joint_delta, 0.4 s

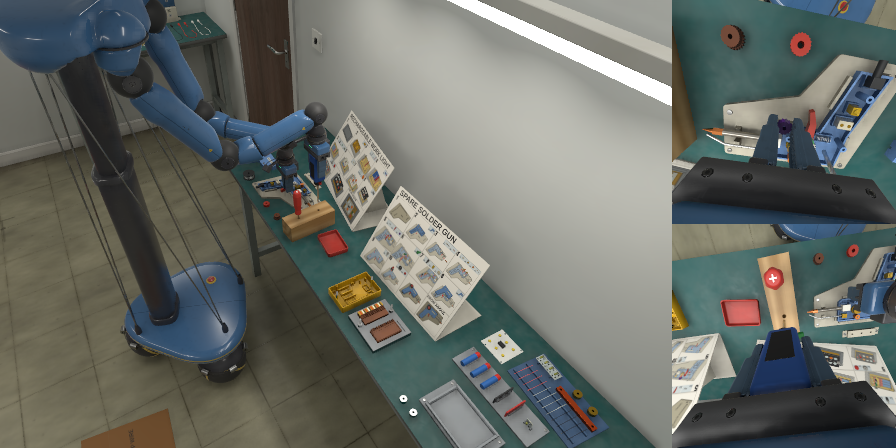R joints -12 28 84 0 -112 -11, 580 -106 258, 0 0 -100, -40 91 0, 46. L joints -21 13 71 0 -84 41, 482 60 63, 0 -1 -100, -33 94 -1, 19. Torso joints 836. Base. Camera 403 -1487 1289, 13 72 -68, 99 -17 1

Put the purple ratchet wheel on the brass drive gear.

R500499504500498500490 L558544440498511446494 B500500500
